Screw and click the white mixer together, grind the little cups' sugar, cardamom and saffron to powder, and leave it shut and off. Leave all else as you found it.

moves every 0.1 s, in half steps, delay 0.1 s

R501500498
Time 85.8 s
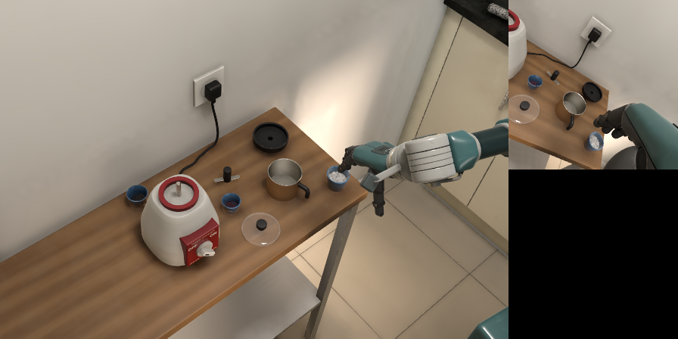C552 R575747433500600500450500587096t515488623i521606624m504606625r487607622l472604602e663717444

R501498498
R501492498e500494500
R500484496e500484500
R500476496e497476501
R499470497e499470502
R501462498e499464502
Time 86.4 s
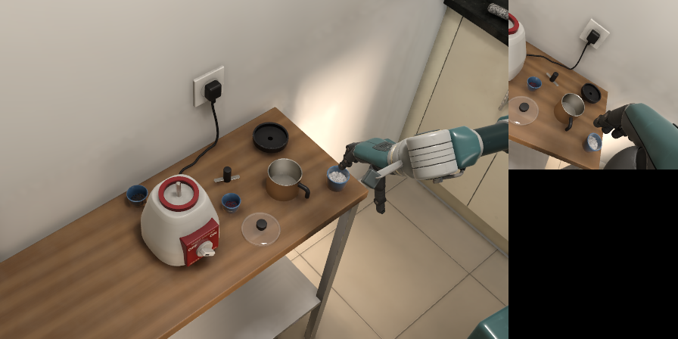C552 R575743433500600500450500587096t515488623i521606624m504606625r487607622l472604602e663712444

R501456498e500458500
R501448498e499456497
R501448498e499458497
R500456496e498460499
R499460497e499460502
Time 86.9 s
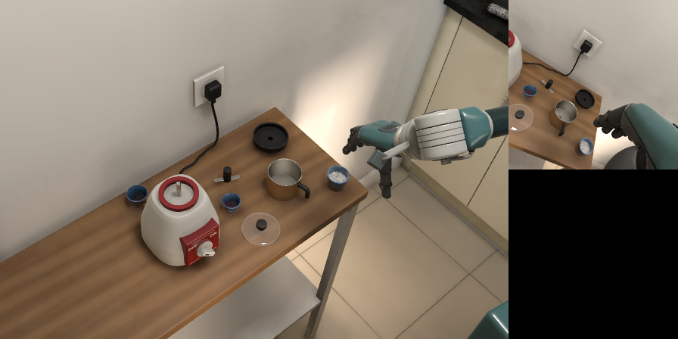C552 R575731433500600500450500586096t515488623i521606624m504606625r487607622l472604602e663701443

R501458498e499458502
R501456498e500458500
R501458498e500460500
R499462497e499462502
R499460497e499460502
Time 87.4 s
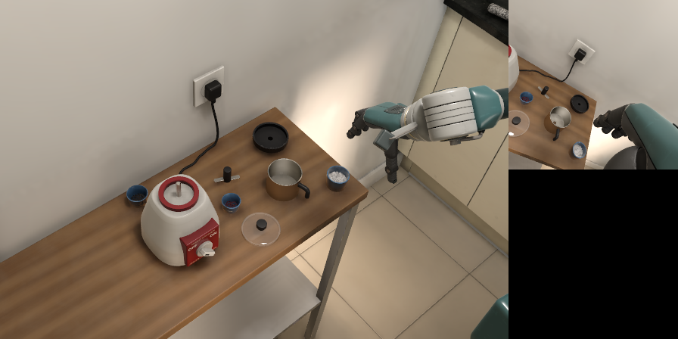C552 R575720433500600500450500587096t515488623i521606624m504606625r487607622l472604602e663689443

R500460496e499460502
R501456496e500460500
R501462496e499462502
R501458498e499460502
R501458498e499458502
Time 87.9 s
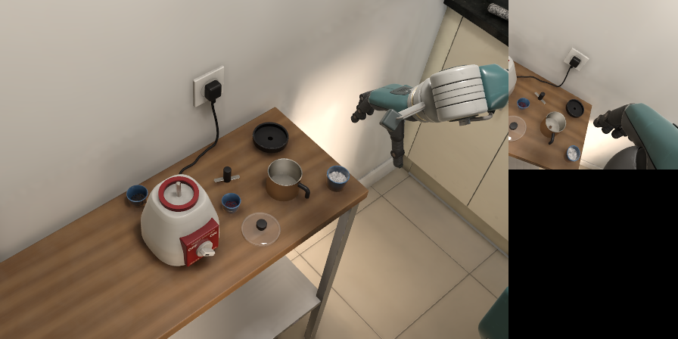C552 R575709432500600500450500586096t515488623i521606624m504606625r487607622l472604602e663678443

R499456497e500458500
R499458497e500460500
R499460497e499460502
R501458496e499458502
R501456496e500458500
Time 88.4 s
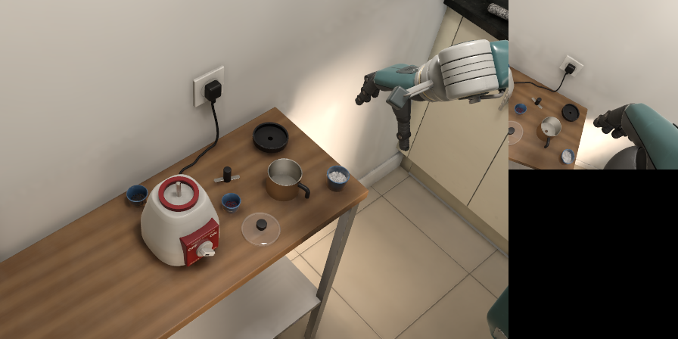C552 R575697433500600500450500587096t515488623i521606624m504606625r487607622l472604602e663667443

R501458496e500460500
R501462498e499462502
R499460497e499462502
R499458497e497460501
R500458496e499458502
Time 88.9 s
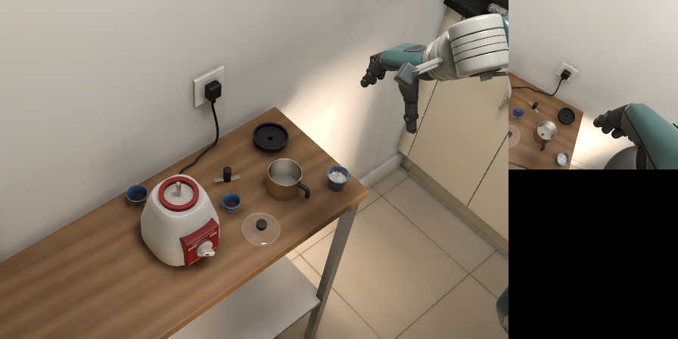C552 R575686433500600500450500587096t515488623i521606624m504606625r487607622l472604602e663656443

R501456496e500456500
R501456498e500458500
R501458498e499460502
R499460497e499460502
R500458496e499460502
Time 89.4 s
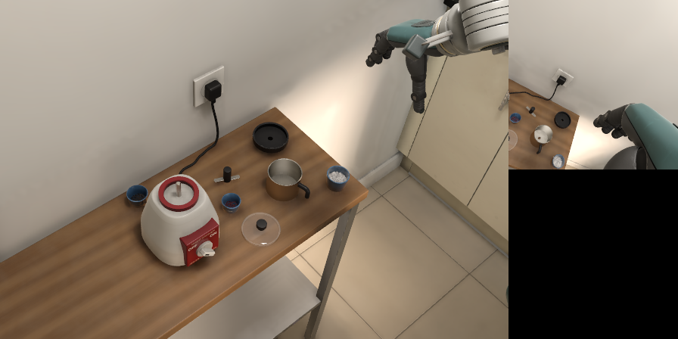C552 R575675433500600500450500587096t515488623i521606624m504606625r487607622l472604602e663645443

R500460496e499460502
R501464496e500460504
R501472498e500464504
R501480498e500476504
R500488496e499488502
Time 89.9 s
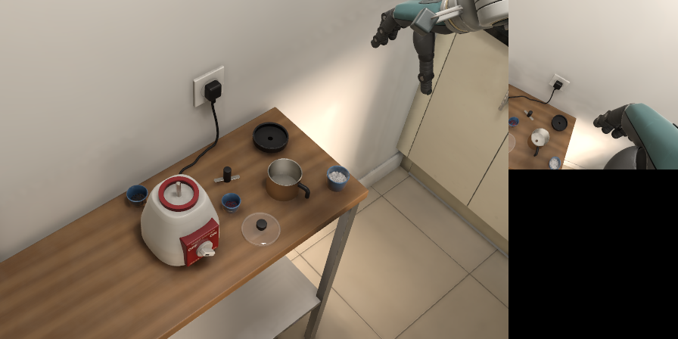C552 R575666433500600500450500587096t515488623i521606624m504606625r487607622l472604602e663635444

R500494496
hold
hold
hold
B501501502
B504504509
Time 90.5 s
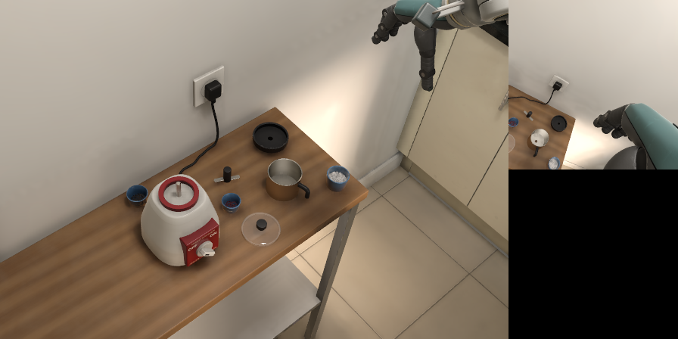C552 R575665433500600500450500586096t515488623i521606624m504606625r487607622l472604602e662634444

B511510522
B518518536
B524525549
B528530559
B531533567
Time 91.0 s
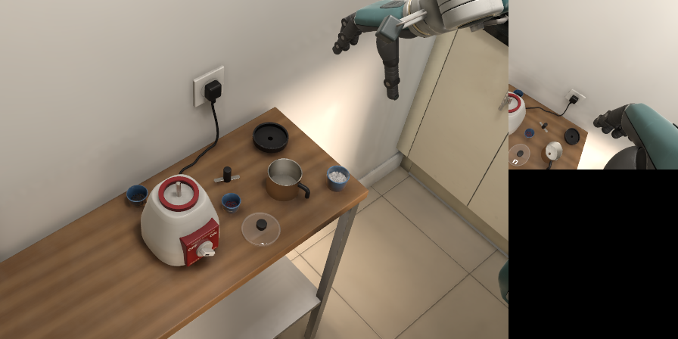C552 R552665422500600500438500578096t515488623i521606624m504606625r487607622l472604602e636634446

B533536573
B534538576
B534538575
B533536572
B530533566
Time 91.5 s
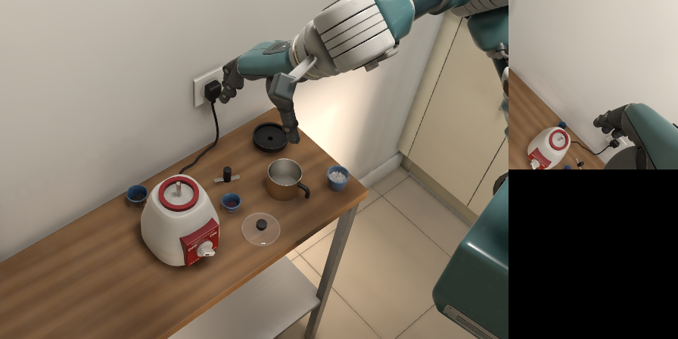C552 R513665393500600500419500559096t515488623i521606624m504606625r487607622l472604602e589634439

B527529559
B522524548
B517517536
B511510523
hold
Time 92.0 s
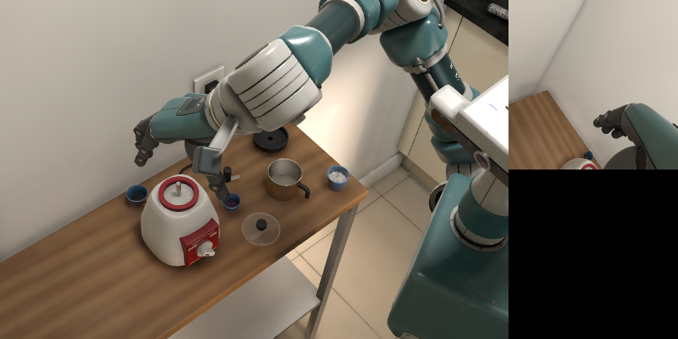C552 R494665370500600500410500544096t515488623i521606624m504606625r487607622l472604602e562634429

hold
hold
hold
hold
hold
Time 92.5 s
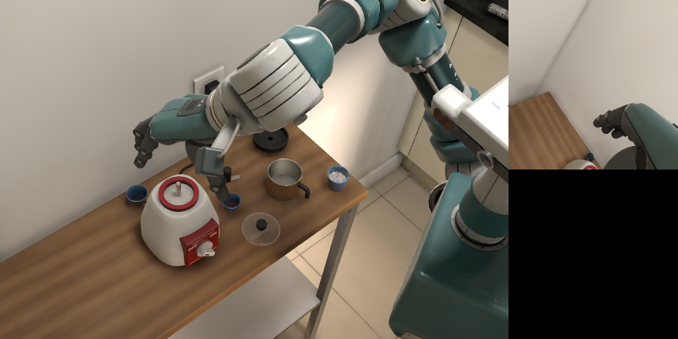C552 R495665372500600500410500544096t515488623i521606624m504606625r487607622l472604602e561634429

hold
hold
hold
hold
hold
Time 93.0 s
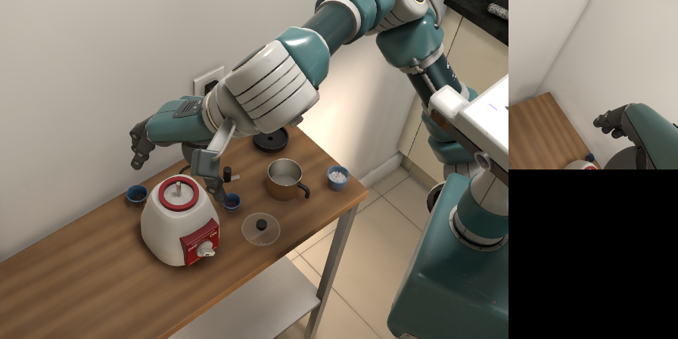C552 R495665371500600500410500544096t515488623i521606624m504606625r487607622l472604602e561634429

Rr500499500
Ri501500500m501500500r500480501l501492504
Ri502500500m502500500r501448487l503463506
Rr502437457l507439486
Ri502500500r502456447l507444457
Rr502484459l505472452
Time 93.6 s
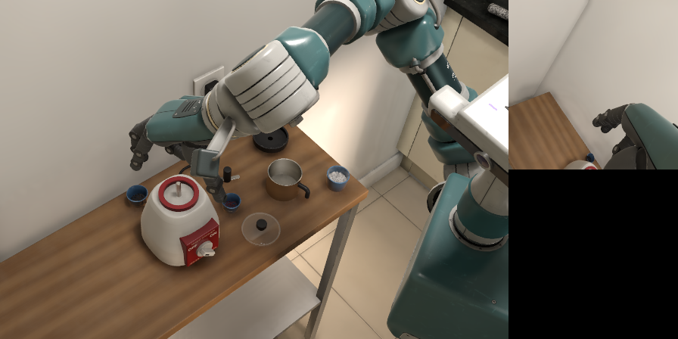C552 R495665371500600500410500544096t515488623i523605624m506606625r489541585l478543591e561634429

Rr501498486l501496470
Rr500500498l500501493
Rr500500498l500500498
R502502494498500499500r500501496l500500498
R503506488492500499500l500500498
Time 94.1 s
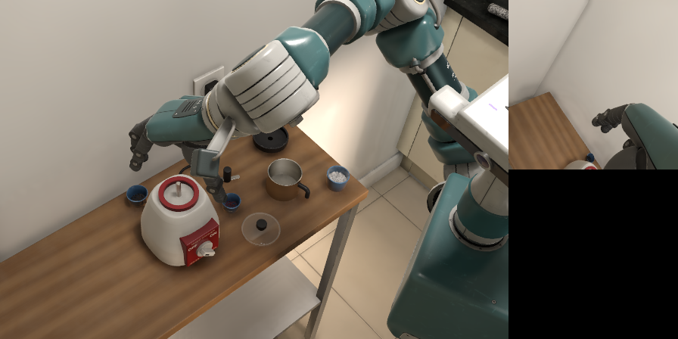C552 R495665371500600500410500544096t515488623i524605624m506606625r490540568l479539561e561634429

R504512480484498496500r500500498
R505518470474498494500e492512514
R507524460467498491500e493514519
R513524451458500487500e489520522
R518522443448502484500e486526529
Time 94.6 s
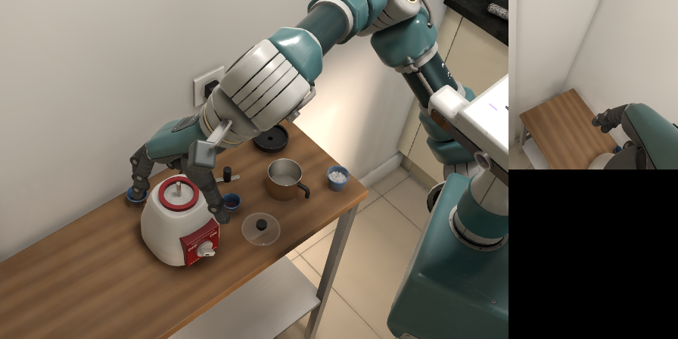C552 R496670362507596474410517541096t515488623i524605624m506606625r490540566l479539560e559638433

R524516434440504478500e485532533
R528506429431508473500e483536536
R533494427425512466500e482542540
R534478430419516459500e483548543
R534460436415520449500e484554545
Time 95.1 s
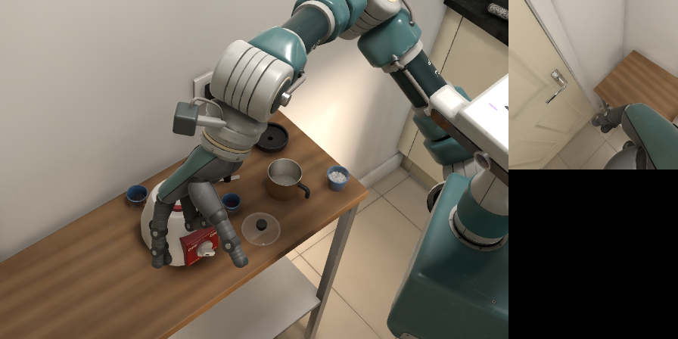C552 R504669342523557421425562522096t515488623i524605624m506606625r490540566l479539560e555647443

R529442449410524439500e485558548
R519428469408528429500e487564549
R504420489408530418500e489570549
R487414512408530407500e492574546
R466420536407530398500e495578545
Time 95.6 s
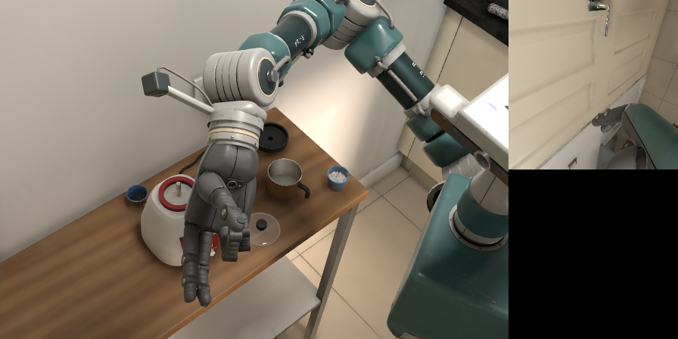C552 R506646335505466406481592466096t515488623i524605624m506606625r490540566l479539560e552663455

R446436560410530391500e500582548
R429458582411526383500e504584545
R419488597412524379500
R413524605413522377500
R416562609416522376500
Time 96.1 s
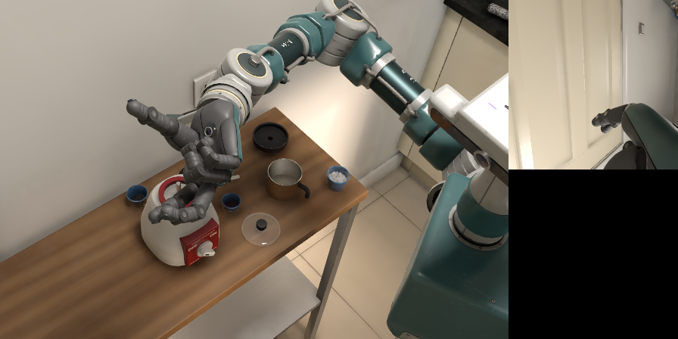C552 R484638360427445459535521409096t515488623i524605624m506606625r490540566l479539560e554684466

R426596606418520375500
R443622596419520378500
R464646585425520380500e529578524
R487660570431520382500e533574524
R512664556438522389500e535566520
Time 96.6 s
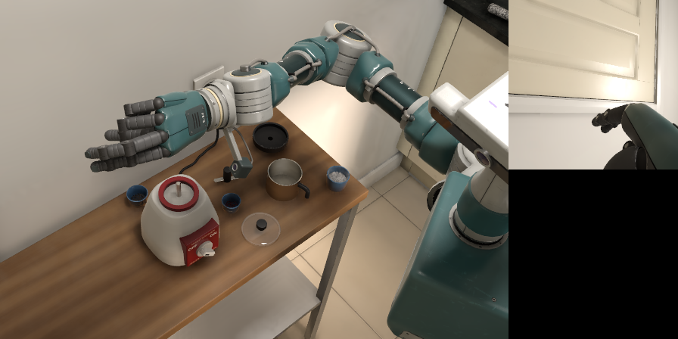C552 R470675387407534487487435425096t515488623i524605624m506606625r490540566l479539560e562704474

R534660546449526396500e536554518
R550646541462526407500e538542517
R561632537476524419500e538534517
R564614538489522431500e535526514
R564596538499520442500e532518513
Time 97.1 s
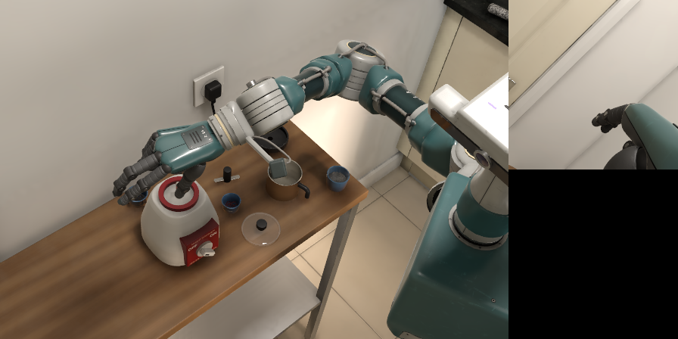C552 R485715399455588483423453456096t515488623i524605624m506606625r490540566l479539560e572716478

R564582538507518451500e528512511
R561566535512514459500e524508510
R555554535514510465500e520506508
R550542531512508470500e520506508
R544534524510508476500e517504507
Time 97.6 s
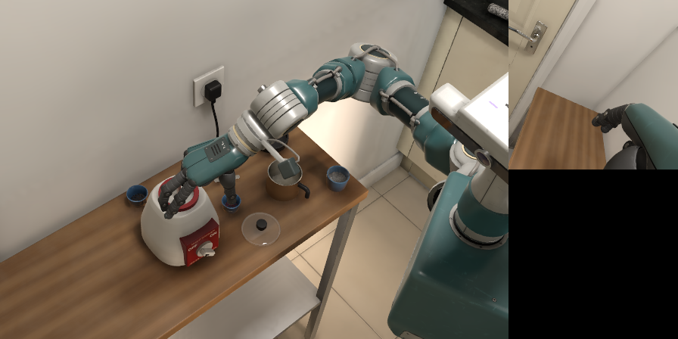C552 R502733410489599494407487465096t515488623i524605624m506606625r490540566l479539560e579718481

R536526518510506480500e514500508
R527518513508504486500e509500504
R517510507506502491500
R508504501
hold
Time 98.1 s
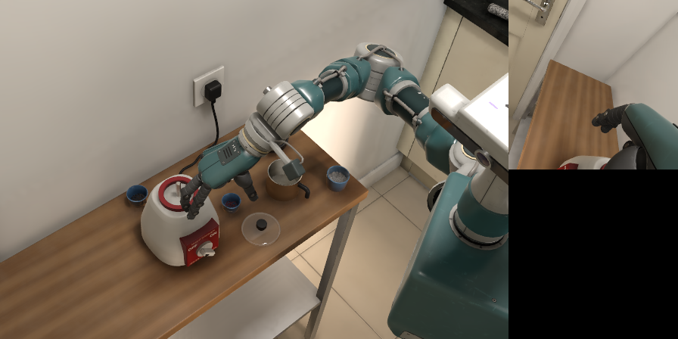C552 R509738414500600500405500468096t515488623i524605624m506606625r490540566l479539560e581718482

R501500496
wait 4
R502498494
hold
hold
hold
R508512523500496500500
R517526554500490500500
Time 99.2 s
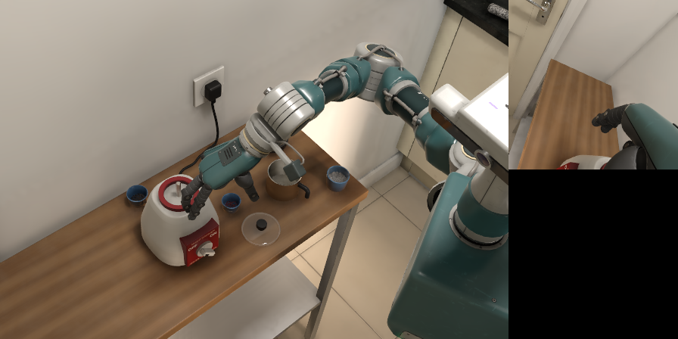C552 R509738414500600500405499468096t515488623i524605624m506606625r490540566l479539560e583719483

R526538586500486500500
R532546603500484500500
R534552610500482500500
R532552609500482500500
R532550609500482500500
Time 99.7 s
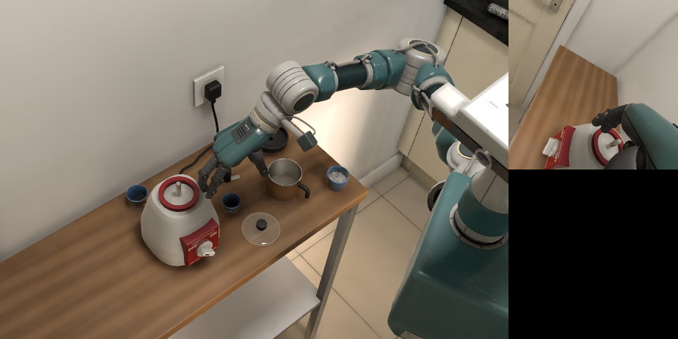C552 R516750439500600499411500455096t515488623i524605624m506606625r490540566l479539560e611718488

R532550609500482500500
R532550609502482501500
R534552610502480501500
R534552610502480501500
R534552610503482499500
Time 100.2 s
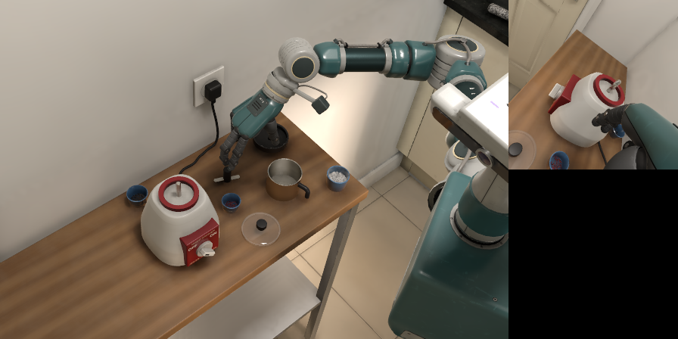C552 R525764470500600499420499440096t515488623i524605624m506606625r490540566l479539560e624716488

R533550612503482499500e498506499
R532550609500480500500e487508499
R532550609502480501500e472516500
R530548602502482501500e462526498
R526538581503486499500
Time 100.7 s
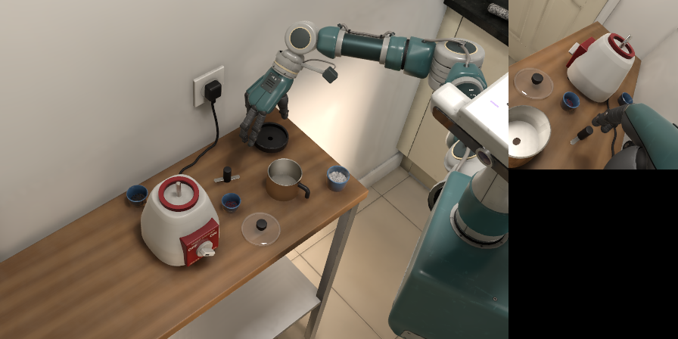C552 R533778500500600499431500428096t515488623i524605624m506606625r490540566l479539560e620720487

R518526557503490499500
R510512530
hold
hold
hold
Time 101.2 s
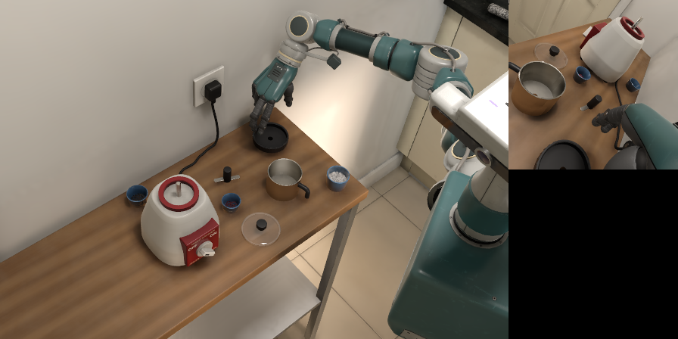C552 R537783511500600500436500424096t515488623i524605624m506606625r490540566l479539560e616722487

R501526496t500501500m500499500
R502554494i500499500m501500500
R502566494m500499500
R502560494t500506501i500495501m500497500
R504550495t500509501i500492501m500495500
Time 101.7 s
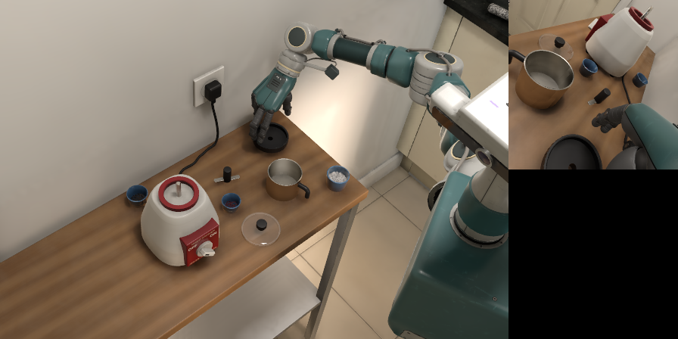C552 R537794511501600500435500424096t515489623i524604624m506606625r490540566l479539560e613727485

R502538494m500495500
R501522496t500506500i500494500m500495500
Rt500503500i500495500m500495500
Rt500501500i499500500m500495500
Ri500501500m500495500
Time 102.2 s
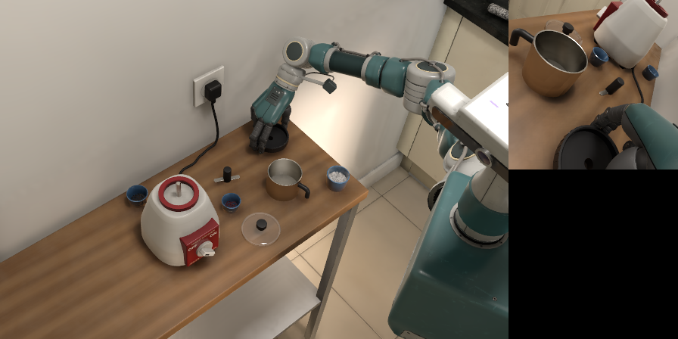C552 R537801511501600500435501424085t515497624i524596625m506598625r490540566l479539560e612730484

Rt500510501i500495501m500497500
Rt501528500i499486501m500490500r500500498l500501498
Rt502543496i499479501m500482499r500500497l501500497
Rt502547494i498476500m500478498
Ri498475500m500477498r500500497l501500497
Rr500500497
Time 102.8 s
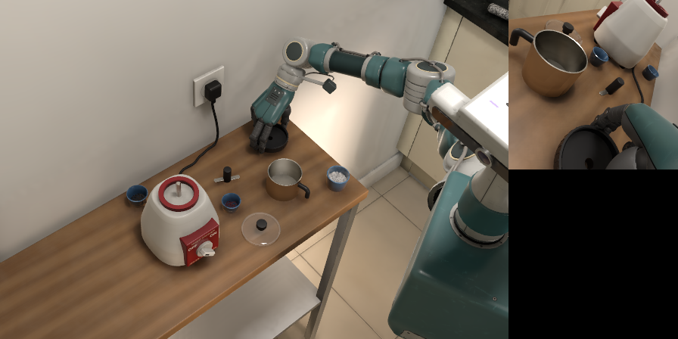C552 R537801511501600500435501424080t515501624i524595625m506597625r490540563l479539557e612730484

R501484496t503545493l500500498
R500460496500498500500r500500497l500500498
R488438480500494500500
R470430456500486500500r500501497l500501498e494474509
R454426432500478500500
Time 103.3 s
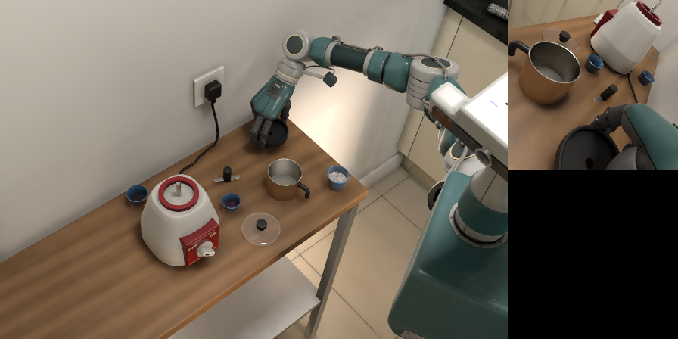C552 R535792508501600500438501422080t515501624i524595625m506597625r490540559l479539554e613726486

R444422420500474500500
R440422414500472500500t504545493r500501498l500501498
R439422411500472500500
R439422411500472500500
R440420412498472499500r499501499l500501499
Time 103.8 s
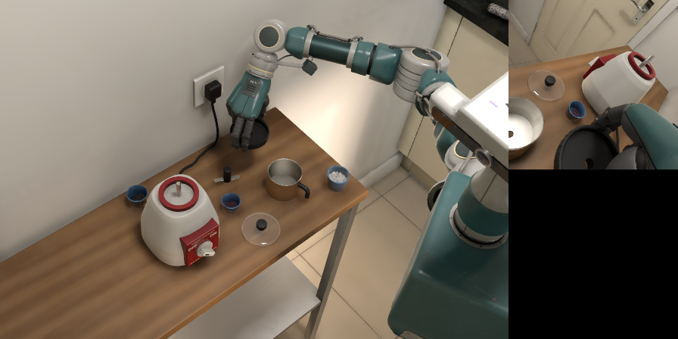C552 R520772487501600501459501409080t515501624i524596625m506597625r490541556l478541551e601723486

R440420412498472499500e422480491
R439422411500472500500
R437426410500472500500
R436436406499472502500
R433452402499472502500
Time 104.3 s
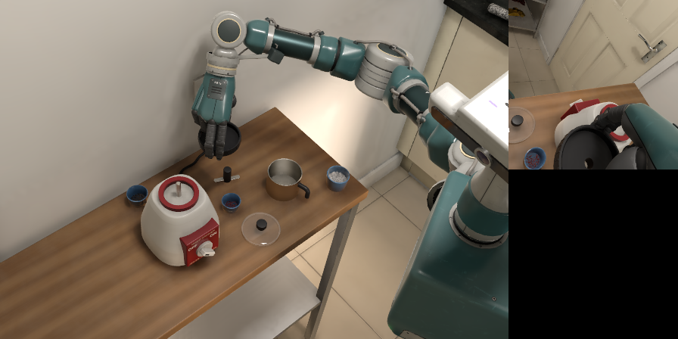C552 R503751464501600501484501401080t516501624i524596625m506597625r490542556l478542551e579718481

R430468399500472500500
R437482408500476500500
R452490427500482500500e433486456
R473494455500488500500e460488471
R490494481e482492486
